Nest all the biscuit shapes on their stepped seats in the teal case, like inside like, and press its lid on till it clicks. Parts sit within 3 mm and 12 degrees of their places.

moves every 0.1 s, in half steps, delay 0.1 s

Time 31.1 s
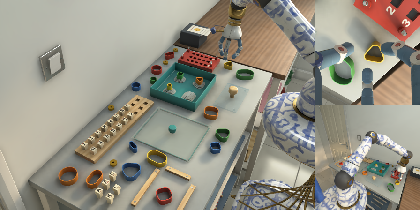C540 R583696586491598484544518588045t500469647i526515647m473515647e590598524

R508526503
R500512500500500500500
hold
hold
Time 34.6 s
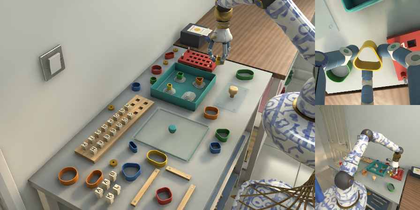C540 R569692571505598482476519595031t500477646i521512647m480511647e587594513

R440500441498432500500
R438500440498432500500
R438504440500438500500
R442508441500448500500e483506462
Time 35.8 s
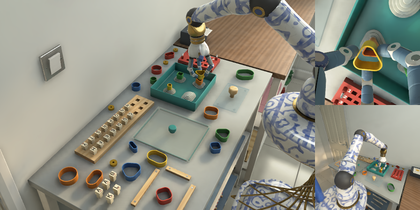C540 R546695549517598491414519547031t500477646i521512647m480511647e581595500

R500526502
R500534502
R500532500
R500522500
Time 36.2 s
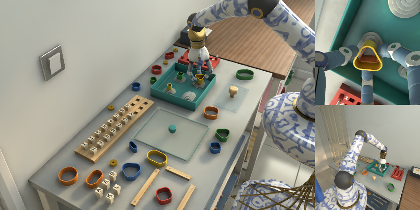C540 R546701549515598491414517548031t500477646i521512647m480511647e580596501

R500514500
R500508500
R502506500
R502504500i494498497
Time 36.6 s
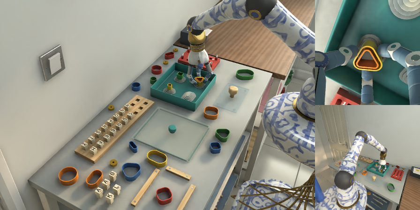C540 R546704549515598491414517548031t500477646i521512647m480511647e579598502

R500502500
hold
R500500500
hold
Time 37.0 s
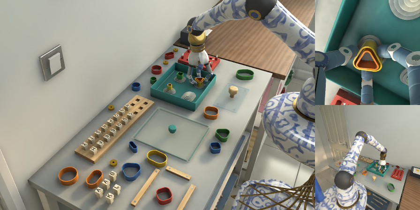C540 R546705549515599491414517548031t500477646i521512646m480511647e579598502

Rt500502500i497498499m504499499
Rt500501500i499499500m501500500
Rt500499500i501500500m499500500
Rt500499500i501501500m499501500
Rt500498500i501501500m498501500
Rt500497500i502501500m498501500
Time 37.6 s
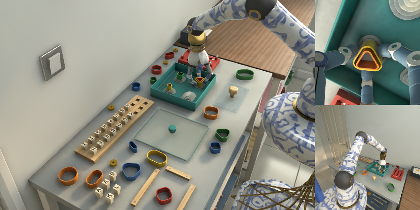C540 R546705549515599491414517548034t500476647i522513646m478512647e579598502

Ri502502500m497501500
Rt500497500i501501500m497502500
hold
Ri501500500
R500496500
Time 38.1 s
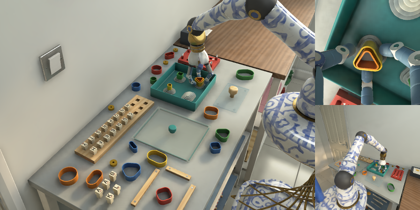C540 R546705549515599491414517548040t500472647i524514646m475514647e579598502

R500476500500502502500m500500499
R492456501500506502500
R464446503504522503500
R430448505509540505500
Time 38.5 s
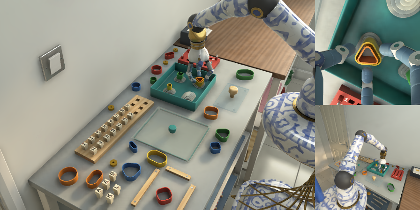C540 R546700549513599491415516550041t500471647i525514646m475514646e581596501

R410466506511552509500
R402486509513560510500
R400496509513564510500e462554491
R400502507513564510500
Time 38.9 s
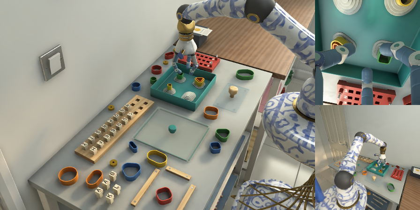C540 R528692551506600495438507578041t500471647i525514646m475514646e577601499

R400506507515562510500
R398508509516560512500
R406522508511552511500
R424534506509540509500
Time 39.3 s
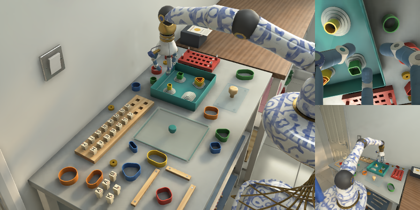C540 R503693553499600506486494599041t500471647i525514646m475514646e567621503

R454538504507526507500
R480532501
R494518501500504502500
hold
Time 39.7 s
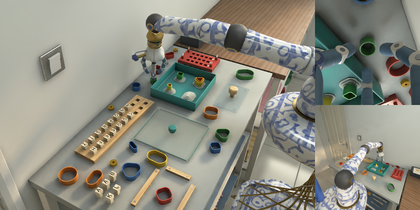C540 R495700554498599510502490599041t500471647i525514646m475514646e565630506

hold
hold
R502508502t500502500i498499500m502500500
R503516506t500503499i497498499m503499499
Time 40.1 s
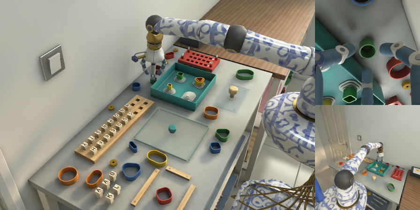C540 R495701554498599510503490599041t500471647i525514646m475514646e565631506

R503524504t500504499i496498499m504498499
R502528502t500501500i499500500m500500501
R500522500t500502499i497498499m502499499
R500514500t500499501i501501501m499500501
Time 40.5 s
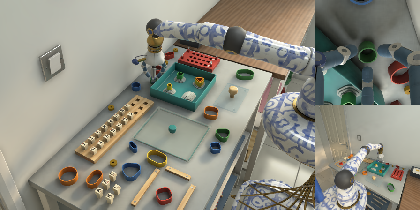C540 R495705555498599510503490599035t500475646i522513646m478513646e565632506

hold
Ri502501501
Rt500499500
hold
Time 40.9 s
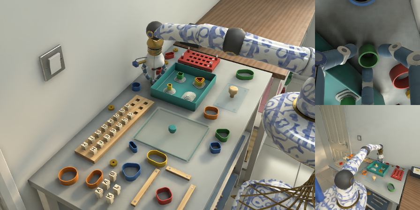C540 R495707555498599510503490599037t500474647i523513647m477513647e565633506

Rt500504500i498498500m502499500
Rt500505500i496497500m504498500
Rt500505500m505498500
Rt500505500i495498500m505498500
R500500500t500505500i495498500m504497500
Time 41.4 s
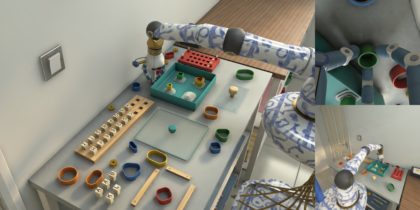C540 R495707555498599510503490599028t500478647i520511647m480512647e565633506

Rt500502499i498499499m502498499
R500496500t500503498i496497497m505497497
R500480500
R502458500i496498498
R507440493500498500500m504498499
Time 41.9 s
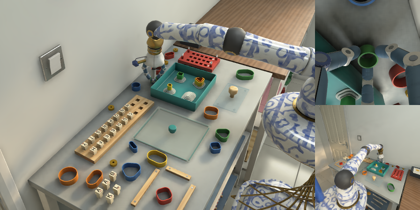C540 R495706555498599510503490599026t500480647i519510646m482511646e565632506

R518434482500496500500
R541448456500492500500e512414422
R562470433500486500500
R565488429502486500500
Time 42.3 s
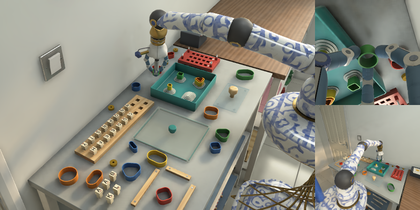C540 R499694550496599509499490600026t500480646i519510646m481511647e567619497

R559502440502490498500
R541514460500494498500
R521518479
R509512491
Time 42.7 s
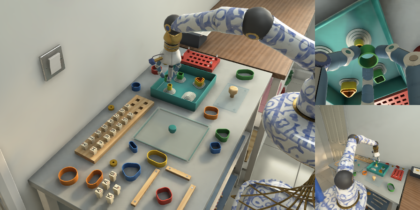C540 R511694537495599510491490599026t500480646i519510646m482511647e573604482

hold
R500498500
hold
Rm504497498
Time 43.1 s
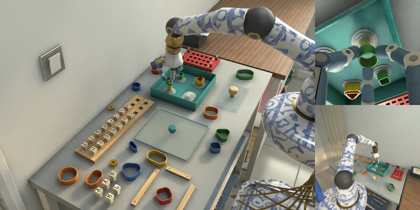C540 R513695536496599510491490599026t500480646i519510646m482511647e573604481

hold
R500504500500500498500
R502508500499500494500
R502518500497500492500
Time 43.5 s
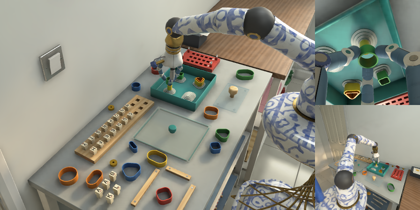C540 R513695536496599510491490599026t500480646i519510646m482511647e573604481

R500528500
R500530502
R502524500
R500516500
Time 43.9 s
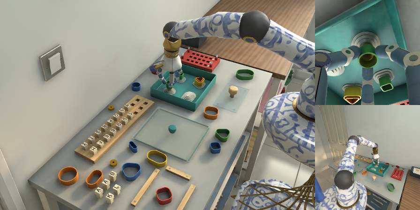C540 R513700536500600508490492599026t500480646i519510646m482511647e571608483

R500510500
R500508500
R500506500
R500504500
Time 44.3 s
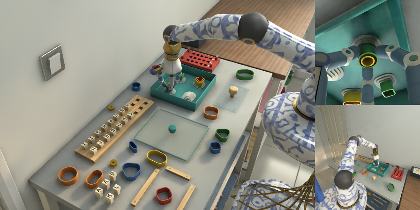C540 R513703536500600508490492599026t500480646i519510646m482511647e570609483

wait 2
Rt500501499i498499499m502498499
Rt500499500i500499500m501500500
Ri501500500m499501500
Rt500499500i502501500m498501500
Rt500498500i502502500m498501500
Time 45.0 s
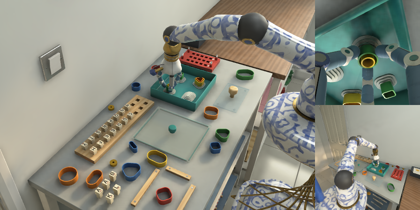C540 R513704536500600508490492599028t500479646i520511646m481512647e570609483

Rt500497500i503502500m497501500
Rt500496500
Rm498501500
hold
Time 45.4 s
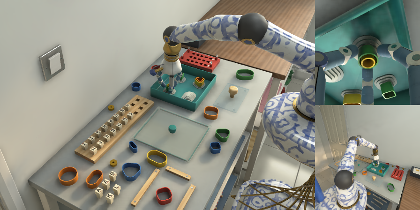C540 R513704536500600508490492599034t500475646i522512646m478513647e570609483

Rt500499500
R500486500
R500466500
R496456486500494500500
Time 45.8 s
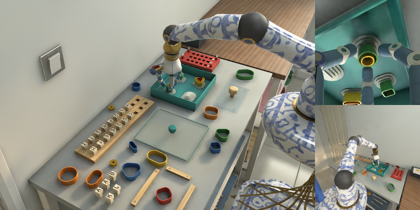C540 R513702536500600508490492599037t500474646i523513646m477513647e570609483

R485462462502482500500
R473478435502466500500
R464488410502450500500e508492457
R461496400502440500500e508496457
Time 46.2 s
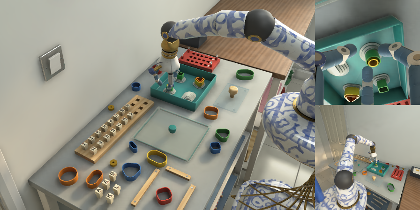C540 R508695526498600509472491596037t500473646i523513646m477513647e573605479

R461500402502434500500e510496466
R464500412502434502500e507496473
R467498416502434502500
R467500418502432502500
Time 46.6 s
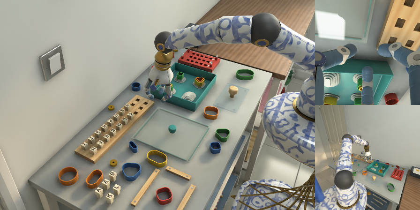C540 R499695503492599509426488566037t500473646i523513646m477513647e575604469

R467500422502432500500
R467500422502434500500
R467500420502434502500
R467500420502434502500
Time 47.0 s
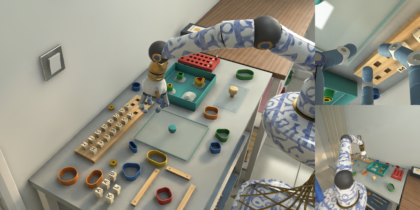C540 R493695487488599506405487527037t500473646i523513646m477513647e575605468

R467500418502434500500
R464502412502432500500
R461502406500432502500
R462508408500440502500
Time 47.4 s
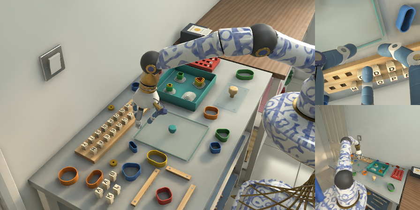C540 R485695468486599502404487476037t500473646i523513646m477513647e572610466

R465518416502450502500
R473526435500464500500
R487530465500480500500
R494522489498490502500
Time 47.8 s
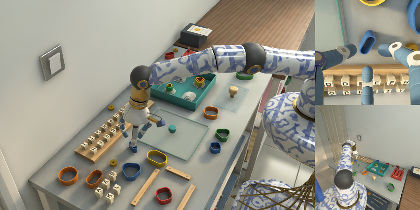C540 R478699452486599498417487446037t500473646i523513646m477513647e567624464

R497508496
R500502500
hold
hold
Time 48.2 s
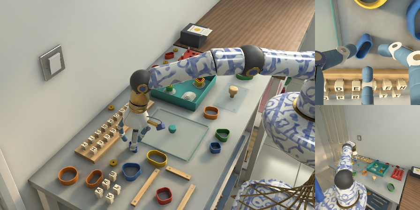C540 R478701451485599497419486443037t500473646i523513646m477513647e566626464

R499506504t500501500
R497516506
R499524504
R500526502
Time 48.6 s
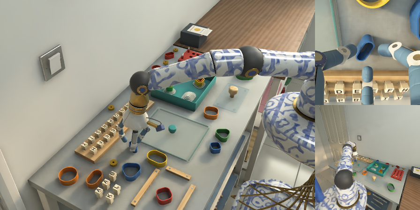C540 R477705452485599497419486444036t500474646i523513646m477513647e566628464

R500522500
R500514500
R500506500
hold
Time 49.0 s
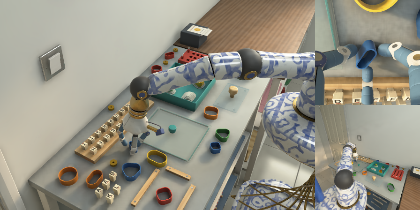C540 R477708452485599497419486444036t500474646i523513646m477513647e565629464

hold
Rt500505500i496498500m505497500
hold
Rt500505500m505497500
Rt500505500i496498500m505497500
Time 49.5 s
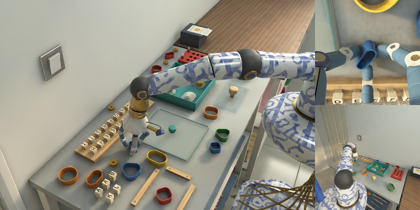C540 R477708452485599497419486444028t500479646i520511646m481511647e565629464

Rt500505500i496498500m505497500
Rt500501500i499500500m502499499
Rt500503498i496497498m505496497
hold
R500488502500502500500t500505498i496497498m505496498
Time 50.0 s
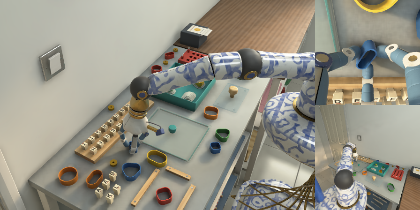C540 R477708452485599497419486444024t500480647i518511647m483510647e566629464

R503464504500504500500
R515442518500510500500e515448494
R532428546500522500500e531412494
R552438572500532500500
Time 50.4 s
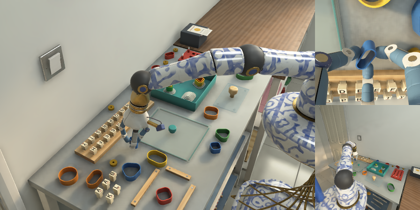C540 R479701454485599498417486447023t500480647i517510646m484510647e567623463

R568464590500538498500
R576486599500542498500
R576496603502546498500i498497499m503496498
R576498603502550498500
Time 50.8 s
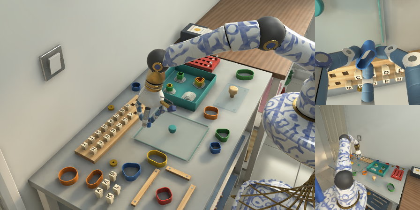C540 R492693472485599501405486471023t500480647i517510646m484510647e577602465

R576500603502550498500
R576500603502550500500e528464512
R576500603502550500500e524470513
R576500601500548498500e521474519
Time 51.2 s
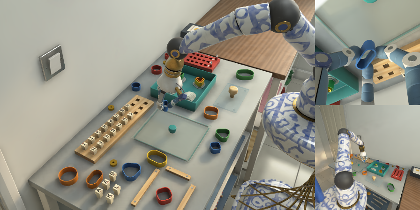C540 R509693494486599507401486507023t500480647i517510646m484510647e585591469

R574500603500544498500e515478524
R572502599502536498500
R566504588502530498500
R551508568500522500500
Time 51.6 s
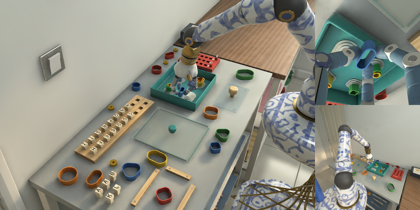C540 R525693516489599510409486539023t500480647i517510646m484510647e589585475

R532514542500512500500
R515514520502504498500
hold
hold
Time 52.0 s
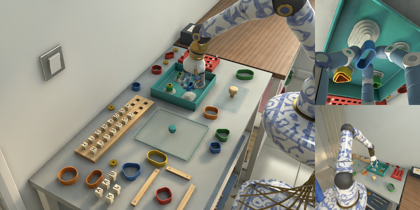C540 R533695526491599511413486548023t500480647i517510646m484510647e589585479

R500500500
hold
R498502500497502496500
R496506503495502491500
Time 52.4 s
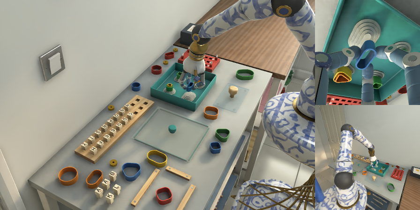C540 R533696526492599512413487548023t500480647i517510646m484510647e589585479

R497516504494502489500
R498526502t500506498i498497499m502496499
R500526500
R502522500
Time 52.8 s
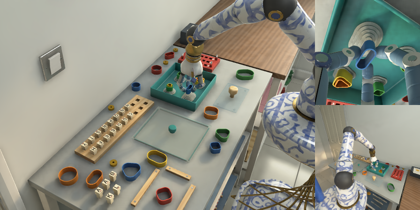C540 R533700527498600509414494550023t500480647i517510646m484510647e585589480

R500514500498500500500
R500510500
R500506500
R500506500
